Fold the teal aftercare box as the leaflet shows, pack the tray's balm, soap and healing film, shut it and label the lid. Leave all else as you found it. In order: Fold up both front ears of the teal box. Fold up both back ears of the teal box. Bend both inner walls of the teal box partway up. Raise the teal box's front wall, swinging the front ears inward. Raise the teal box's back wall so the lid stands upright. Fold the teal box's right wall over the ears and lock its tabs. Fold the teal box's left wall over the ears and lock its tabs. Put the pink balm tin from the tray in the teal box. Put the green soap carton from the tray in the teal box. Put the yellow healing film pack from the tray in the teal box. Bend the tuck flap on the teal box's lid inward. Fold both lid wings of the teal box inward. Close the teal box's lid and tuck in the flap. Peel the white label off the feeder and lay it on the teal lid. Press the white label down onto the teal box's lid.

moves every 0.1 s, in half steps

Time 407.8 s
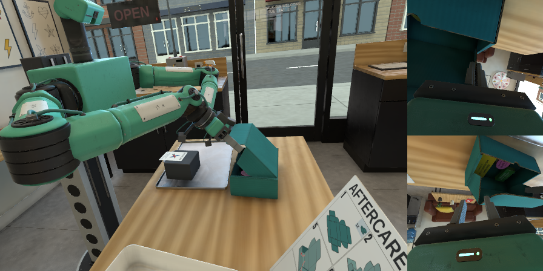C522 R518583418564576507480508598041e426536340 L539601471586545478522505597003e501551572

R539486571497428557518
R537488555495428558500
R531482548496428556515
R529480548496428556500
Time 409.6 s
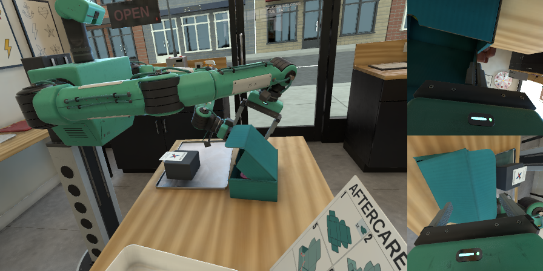C522 R531580442457589513414455525107e469530398 L538602469586545477524503597002e502551570

hold
hold
R484518502
R473536503500500500488
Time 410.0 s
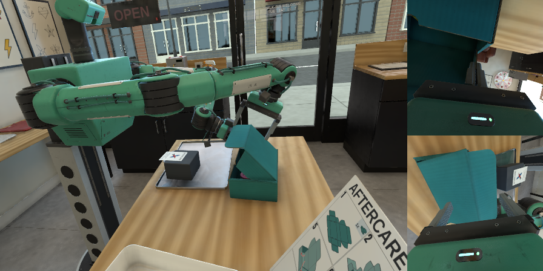C522 R530582442457589512414455525107e468531396 L538602469586545477524503597002e502551570

R473540503499500497500 L499500497
R480530503498500493487
R489516502 L496500499
L489496500500502500512
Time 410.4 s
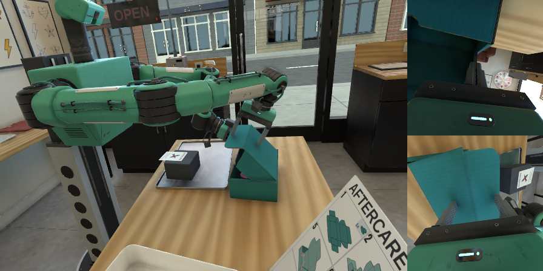C522 R527588442460591512413458525086e466534391 L538602469587545477524503597002e502551570

L466480510504504500500
R496502500 L451458528507508498500e497470531
L469434552e489452562
R494500500498500499500 L506424567502504505500e478440584
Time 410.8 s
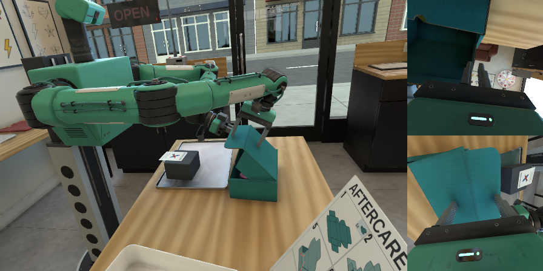C522 R527589442460591512413458525086e466534390 L531594475586545475528500596014e500546577

R491506501498500495500 L554452544499506532500e476442574
R489512502496500488500 L584486509495512558500e483444549
R489518500495500485500 L598508480492514570500e496478509
R487518499495500485500 L598516463491514574496e510526474
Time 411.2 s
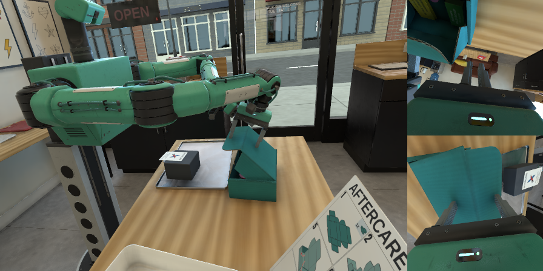C522 R525591443467594509410466526086e465534386 L546589480564570468532513594014e497536587

R487516499497500486500 L586526450489516573500e521562440
R487514501497500486500 L569532439490516571500e530556405
R489510500497500490500 L548534431491514567500e532542377
L527532425492514559500
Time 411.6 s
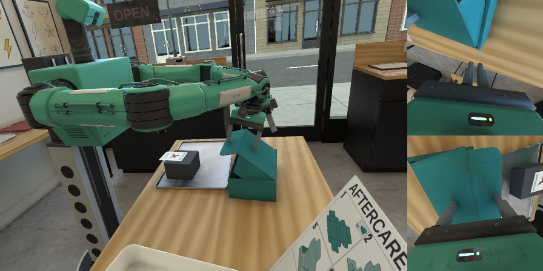C522 R523594443476597507407475527086e463534381 L561595470523588458530535589010e502546570

L514534426492512553500
L502544422493510547490
R496498500500500500500 L490558415496508539500
L479568417498506527500
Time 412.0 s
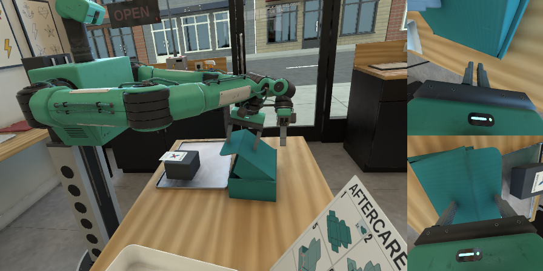C522 R523594443477597507407476527086e462533381 L564605451482586452520551584010e504553540

L469566430499502513500
L470550454
L484526481
hold
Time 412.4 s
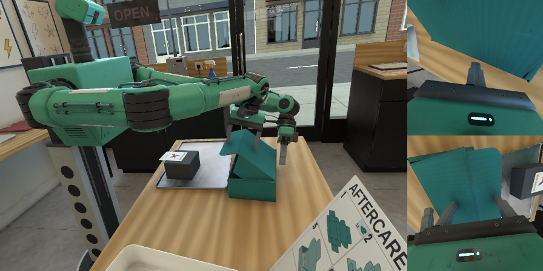C522 R523594443477597507407476527086e462533381 L560616440477584452518552583000e501559527

L497498501
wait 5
L497496503
hold
hold
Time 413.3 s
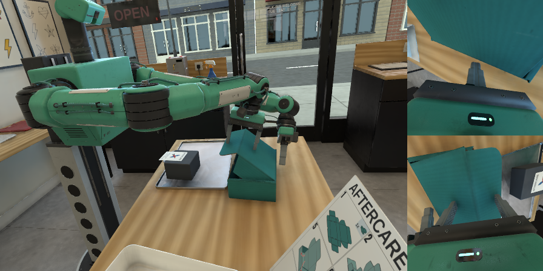C522 R523594443477597507407476527086e462533381 L560616440477585452518552583000e501559527

L496498500
hold
L495498502
R496504500498500495500 L487500506
R493506502496500488500 L479502509
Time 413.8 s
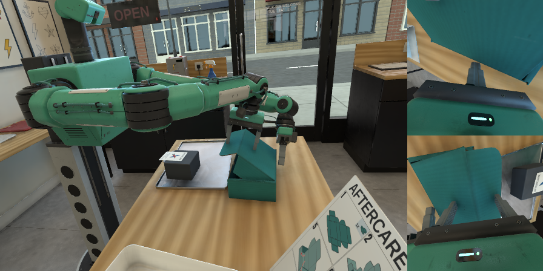C522 R523594443478597506406477527086e462533381 L559616441477585452518552583000e502559529

R496510500495500481500 L479500509
R500510500493500474493e491486484 L490498505
R503514497490500466500
R506514496487500461488
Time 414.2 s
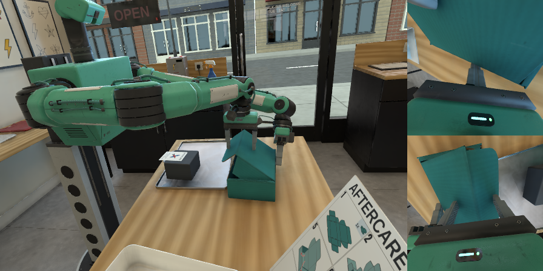C522 R523596443497600501404497528079e460530376 L557617442477585452518552583000e502560532

R508514497487500461500
R510512497488500463490
R508512497490498470488
R503512499493498478493
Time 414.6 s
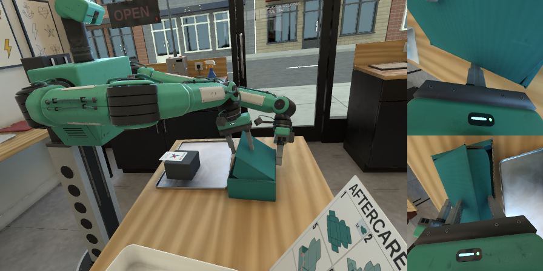C522 R525599442524597492407526527053e458529373 L557616442477585452518552583000e502560532

R498516499493500478496
R493524502493500474500
R492526503493500474500e499506497
R492522503493500478500
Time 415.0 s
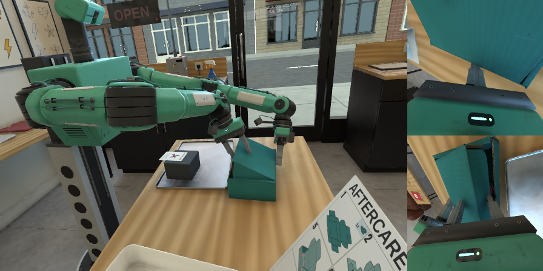C522 R524603443539591489412541525052e457529371 L557616441477585452518552583000e502560532

R495514502496500488500
R497506501498500495500
hold
hold
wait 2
